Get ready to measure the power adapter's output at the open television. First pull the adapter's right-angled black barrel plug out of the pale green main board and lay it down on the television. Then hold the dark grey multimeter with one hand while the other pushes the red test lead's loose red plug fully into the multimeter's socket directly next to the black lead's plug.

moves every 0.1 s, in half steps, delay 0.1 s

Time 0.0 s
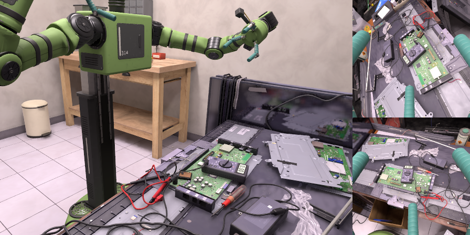C519 R466478409591535478494458409102e389520404 L553508470439539431428509569102e546515557

hold
R508512491506506500500 L490500485503492506500
R520532477514514500500 L474502463507482516500
R531550466521522501500 L460504444511470523500
R537560460525526503500 L453506431513466527500
R538562459528526503500 L451506430513462530500
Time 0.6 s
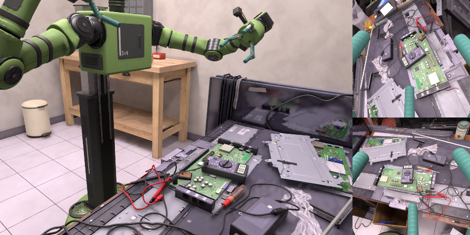C519 R470483406589537474487466407102e389523405 L548508464444538426420500561102e545517558

R538562459528526503500 L451506430513462530500
R538562459527526501500 L450504431513462530500
R538562459527528501500 L451504430513462530500
R537562460527528501500 L451504430513462530500
R535560462525526503500 L451504430513462530500
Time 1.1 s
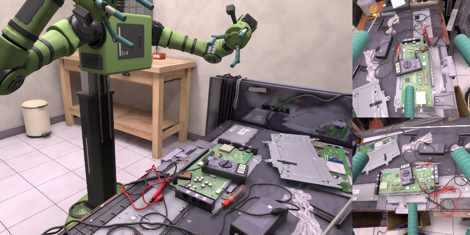C519 R477495398584543466471483406102e389526406 L539509451456535417410479539102e545520558

R534558463524526501500 L450506431513464530500
R535558462524526501500 L451506432513464530500
R534562463527526501500 L453510434513462530500
R534564466527526501500 L456512437513462530500
R531564472527526501500 L459520442514462528500
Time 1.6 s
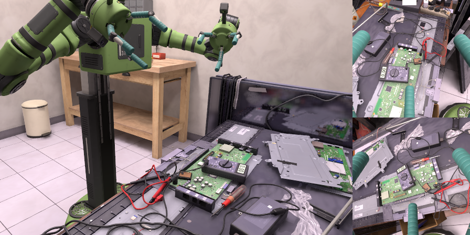C519 R485509389575552460452502412102e391527405 L528511435473537411411455508102e545516552

R528564474527528501500 L463526447514462528500
R525564480527528501500 L466532452514462528500
R521564484528528503493 L469538458513462530493
R518566490528526503500 L473544465513462530500
R514566494527526501490 L476552470513462530490
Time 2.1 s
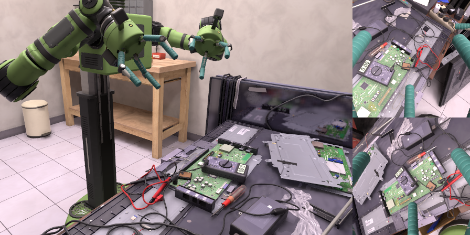C519 R490522384566561457435518426095e397530405 L520517425489542410424438480095e543515541

R511566500525526503500 L480558475513462530500
R509568506525526503495 L483564480513462530495
R507568510525526503500 L486570486514462528500
R503568514527528501495 L489576492514462528495
R502568516528528503500 L490580496514462528500
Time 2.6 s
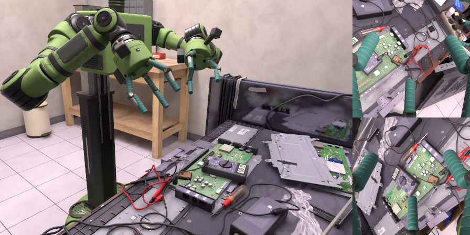C519 R493536384557570458423529444082e403537407 L516530420503551414447428455082e538523532

R499566518527526501496 L491584497513462530495
R499566518525524503500 L491586497513462530500
R499566518525524503495 L491586497514464528495e466542478
R499568518527526501500 L490584499514464528500e466536478
R500570520528528503495 L490584499514464528496e464534476
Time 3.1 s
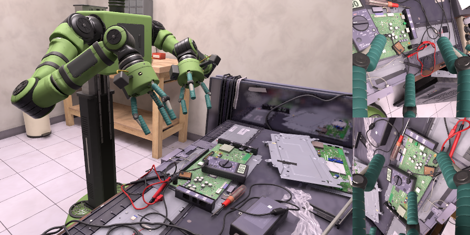C519 R492550388549578462414537466070e406543411 L514547419514561422477425438069e530533527

R499570521528528503500 L492586500514462528500
R500568520528526503495e506520514 L490586499514462528495
R499570521527526501500e499516513 L492586500516462530500
R500568520527526501500 L490584499514464528500
R500556517521522501500 L492566500511470523500
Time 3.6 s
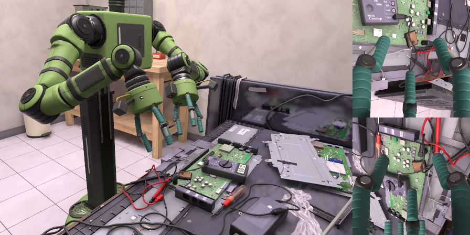C519 R492563392542585469409541489060e408549415 L513563419519571433507430429060e522540522

L494540500
R499512504
R499502501
hold
hold
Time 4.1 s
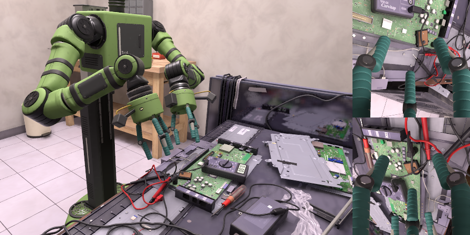C519 R492570394539588474409541501060e408551417 L512572419520577439524436427060e518543520

R507508499503500503494 L507514487500502500460
R516516498506500508488 L513528473500502500460
R521524498507500510500 L520542460500502500460
R523526497507500513494 L521546456500502500463e487486473
R521526498507500510500 L521544459e489482475
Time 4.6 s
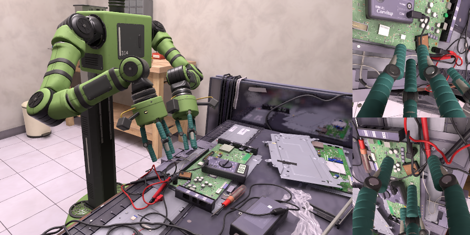C519 R495573394536590476407537503045e411551416 L514577415520577439523436427012e516543518

R520524500507500510494e531490494 L517540466e491480475
R520524500507502510500e528486491 L513536476e490488482
R521524498507502510494e530484490 L507532484
R520526497507502513500e534490494 L503528491
R520524497507500510500 L501524496e499498496
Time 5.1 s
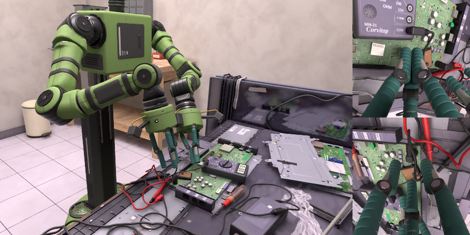C519 R499578393528594481405530505030e418550415 L517585409520577439523436427002e514540513

R513518499504500507500 L500520497e503494497
L501518499e504492499
L500518500e501496499
L500516500
hold
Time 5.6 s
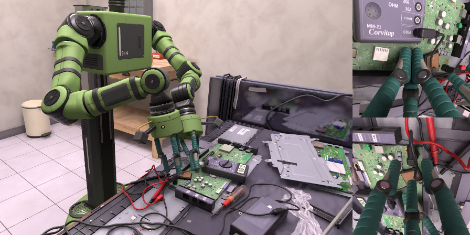C519 R501581393524596483404526506030e422549415 L517589408520576439522436427002e514539513

hold
hold
hold
R501502499
R503502497
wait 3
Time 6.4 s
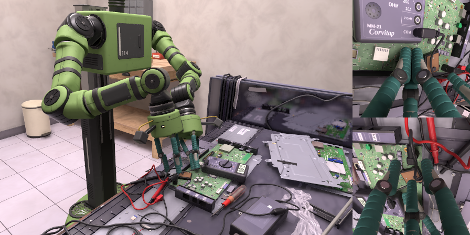C519 R501581393525595483404526506030e422549415 L517589408520576438522435427002e514539513

hold
R503512497501500501496
R504520496501500501495
R506526494
R506524494
R506520494
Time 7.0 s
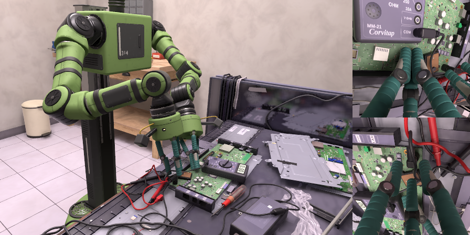C519 R502583393524596484403525506025e423549416 L517589408520576438522435427002e514539513

R504518496
hold
hold
hold
R501504499500498500475
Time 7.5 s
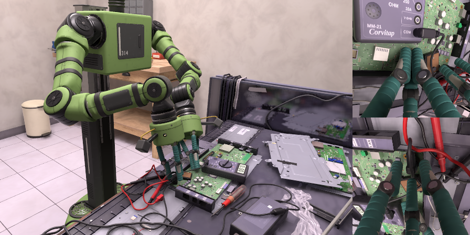C519 R502586392524596484403525506025e423550416 L517589408520576438522435427002e514539512

hold
hold
hold
hold
R504498499
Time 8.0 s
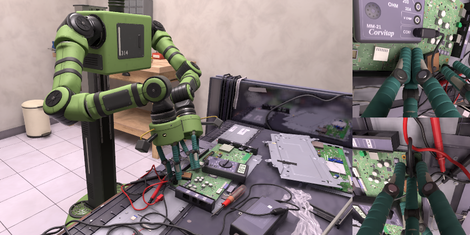C519 R502586392524596484403525505016e423550416 L517589408520576438522435427002e514539512

R504492499
R506486497
R506478497
R506468497
R504462499
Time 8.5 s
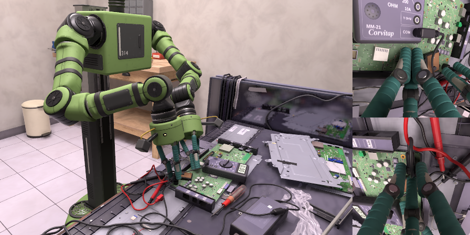C519 R502586392523596484403524505015e423550416 L517589408520576438522435427002e514539512

R503468500
hold
hold
hold
hold
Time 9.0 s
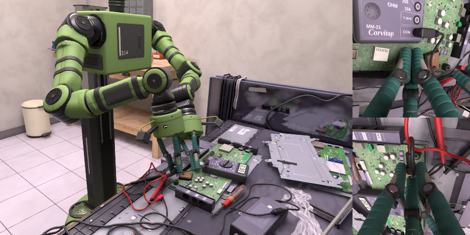C519 R502581392524596484403525505014e424548415 L517589408520576438522435427002e514539512

R501500499
R500500497500504500500 L497508503
R491500497500516500500e490496496 L496492507
R477500497500528500500e480490489 L494476514
R466500497500540500500e470482482 L494462520
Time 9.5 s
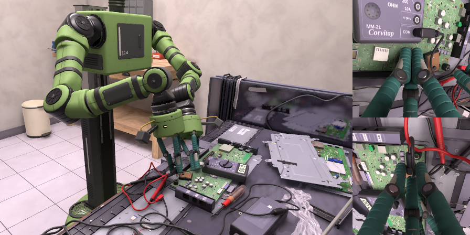C519 R502580392524596483404525508014e424548415 L517589408520576438522435427002e514539513

R462500499500544500500e472484483 L499454521497500500510
R462500499500546500500e474484486 L503462525496498499506
R463502497501546501500e477484486 L507472530493498499511
R466506497501544501500e480482486 L512480534491496497500
R466510497501544501500e482484487 L516488538487494496519
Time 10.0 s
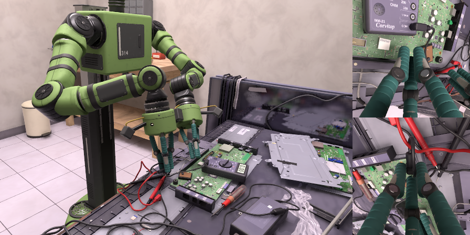C519 R495580391518596477410526536014e418545412 L517581413520575437523434428006e519539517

R467516499500544500500e484492493 L519492541486494494500
R470524499500542500500e486498497 L520494542486494494508
R472532500500540500500e489504503 L520496539487494496500
R476536499500538500500 L519496538487494496509
R482534499500530500500 L519496538486494494500e519512549
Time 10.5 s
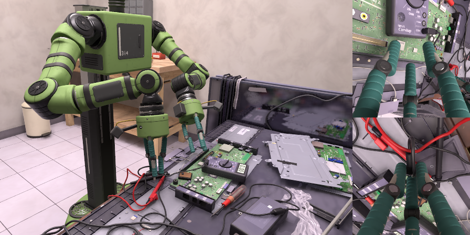C519 R488584391510596473426525562014e414543410 L520579421525568431523427436033e524543528

R487528499500520500500 L517496537486494494500e541472541
R493518499 L514498528e543458525
R497508500499504501513 L510498515
hold
R499498501
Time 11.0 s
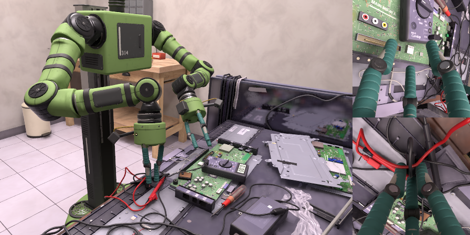C519 R486589391506596471436526572016e413545412 L524578428530561427523421443042e530540535

R499486504
R500470508e499484487
R499456513e500472480
R497446514e501468479
R497442514499502501500e508466480
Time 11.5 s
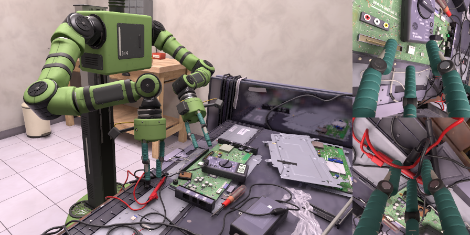C519 R486585392505595471436526572027e414543410 L524578428530562427523421443042e531540535

R503442508497504506504e520464480
R516454493492508511500e541464481
R527470476486512517504e564466487
R535488459482516521500e579468494
R539496452479518524505e588468499
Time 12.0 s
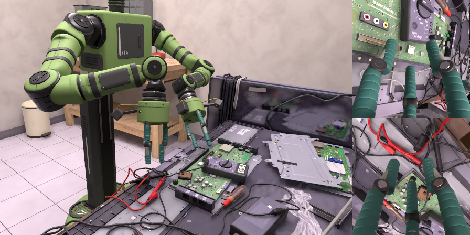C519 R487575393500594467437525573035e419536406 L524578428530562427523421443042e531540535

R542502446478518526500e593462505
R541502447478518526500e595458509
R531500460483512520500e569468509
R517500477490506510500e537482505
hold
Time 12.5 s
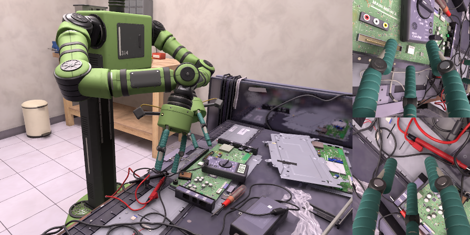C519 R495575382478587455442525578040e438528407 L524578428530562427523421443042e531540535

R500500500499500499500
hold
hold
hold
hold
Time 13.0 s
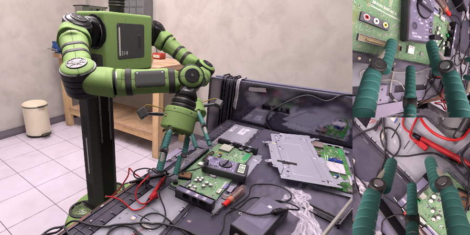C519 R496575381477586454442526577040e439528407 L524578428530562427523421443042e531540535

hold
R497498500
hold
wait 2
R493518501494496489485 L506512489500500500493e500490489
R484532502490494479481 L511524477500498500486e500482477
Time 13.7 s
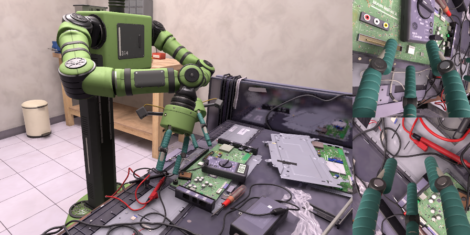C519 R495575381477586454442526577040e439528407 L524578428530562427523421443042e531540535

R476544499489492477500 L515532470e497480469
R477542494493494482500 L514534472e496482468
R480540489 L513528476500498500500e494488475
R486536486 L511522483e494492480
R487530485 L508518486e493496484
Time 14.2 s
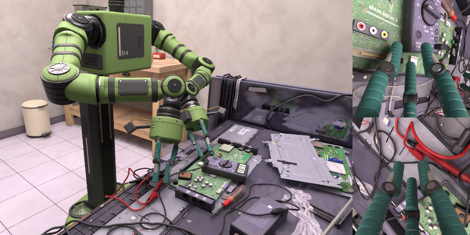C519 R491583381490585448443538573021e428531405 L527584423531562428524421443028e530536530

R487522485 L506514489e494498489
R489516486 L503510491
R490512487
R496508490
hold
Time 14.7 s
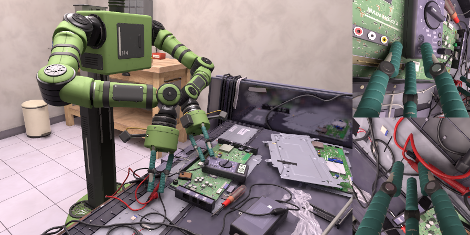C519 R489587378490585448443538573021e426532405 L527586421531561427524421443028e529536528

hold
L501502499500500500490
hold
hold
hold
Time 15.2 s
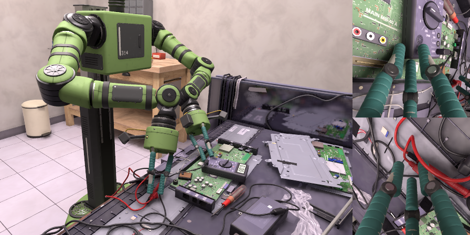C519 R489587377490585448443538573021e425532405 L527586420531561427524421444019e529536527

L501504501500500500490
hold
hold
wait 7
R506502497
R508502497500500500494
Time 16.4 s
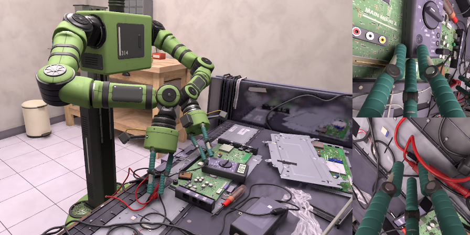C519 R489587377490585448443538573021e425532405 L527586420531561427524421444016e529536528

R513504496500498500500
R513504496
R513508493
R511510491
R510514493500498500500
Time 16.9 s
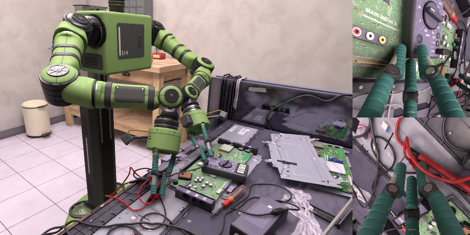C519 R491587376490585448443538573015e427532406 L527586420531561427524421444016e529536528

R507518493
R506520494
hold
hold
R500508497
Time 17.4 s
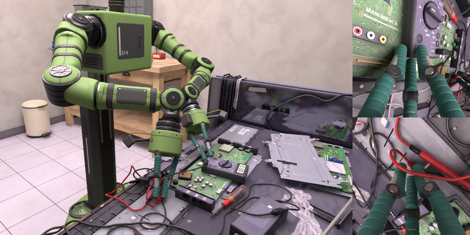C519 R492589376490585448442538572014e428533406 L527586421531561427524420444015e529536528

hold
hold
hold
hold
hold
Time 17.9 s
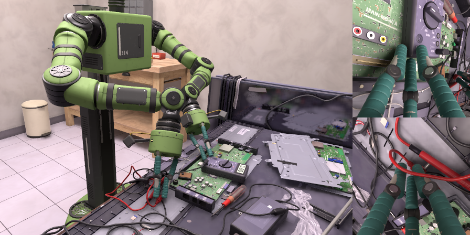C519 R492589376490585448442538572014e428533406 L527586421531561427524420444015e529536528

hold
R497506497
R496502499500500500504
R493502499
R493502499
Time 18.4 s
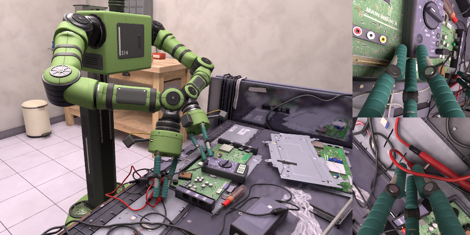C519 R492589376490585448442538572014e428533406 L527586421531561427524420444015e529536528

R493504501
R493506501
R493506501
R493508501 L501506499503500500500
hold
